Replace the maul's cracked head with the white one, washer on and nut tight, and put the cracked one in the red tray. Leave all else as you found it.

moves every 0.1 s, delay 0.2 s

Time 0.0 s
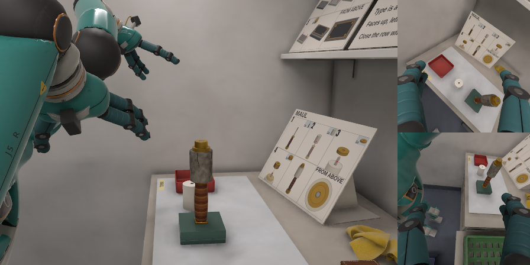C511 R461524380499559580598483513126t500425646i512574647m488574647e442551294 L470502507567562541567474430126t500575645i512426647m488426647e452495417

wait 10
R499496500e498494498 L499496500e503500503
R498487500500500499500e494482495 L498488500500500499500e507496508
R498478500e491472494 L497479501e508490510
R498475500500500499500e490469496 L497475501e505486510
R500477500e490472498 L499477500e504487508
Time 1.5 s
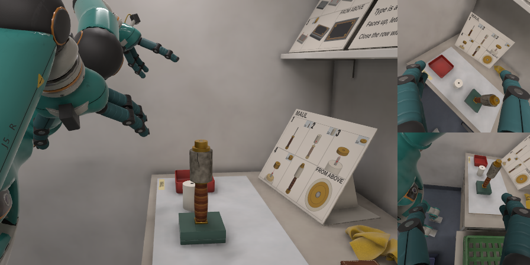C511 R461520380500559580598482513126t500425646i512574647m488574647e440543292 L470498507568561541566474430126t500575645i512426647m488426647e455493420

R502482500e488475498 L502483499e502491505
R503493500500500501500e489485498 L504493499e503498503
R503502500500500502500 L505501499500500501500e505505503
R502504500 L503503500
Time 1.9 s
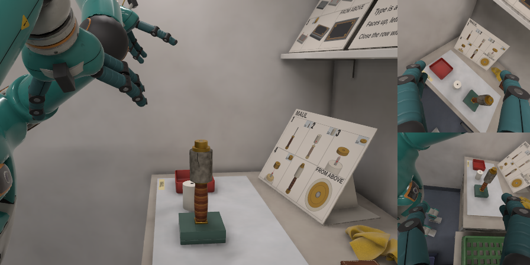C511 R460511380500559580597482513126t500425646i512574647m488574647e436534291 L469489507567561541566474430126t500575645i512426647m488426647e455489422

hold
R499498500
hold
hold
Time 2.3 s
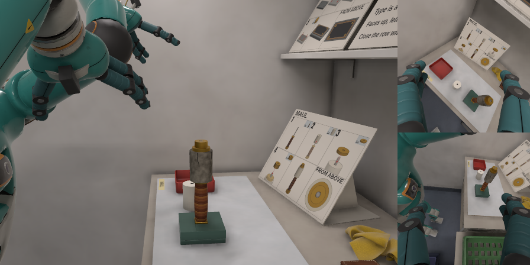C511 R461512380499559581598484513126t500425646i512574647m488574647e435534291 L471490507567562541567474430126t500575645i512426647m488426647e457490423

hold
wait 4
B501502504
B504508515
B508516532
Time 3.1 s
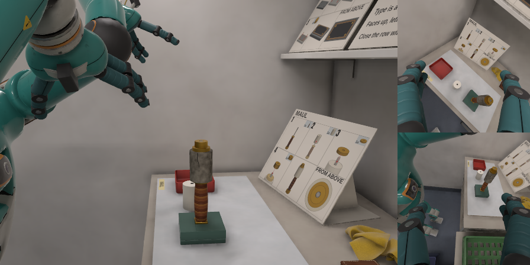C511 R461512380499559580598483513126t500425646i512574647m488574647e435533291 L470490507567562541567474430126t500575645i512426647m488426647e457490423

B512523547
B514528556
B515530557
B513527551
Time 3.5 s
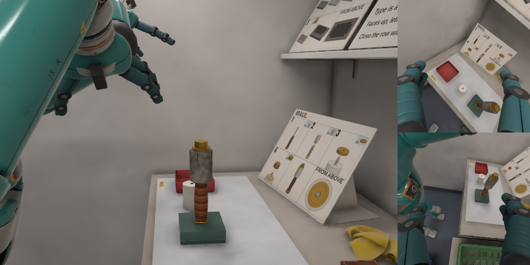C511 R468512397490559580596483524126t500425646i512574647m488574647e455534310 L464490524562562548574474438126t500575645i512426647m488426647e460490443

B510520541
B506512525
hold
hold
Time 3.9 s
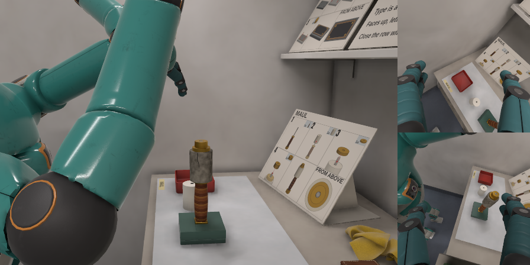C511 R475512421480560578592484537126t500425646i512574647m488574647e471533327 L453490547555562555581474448126t500575645i512426647m488426647e460490461

hold
hold
hold
hold
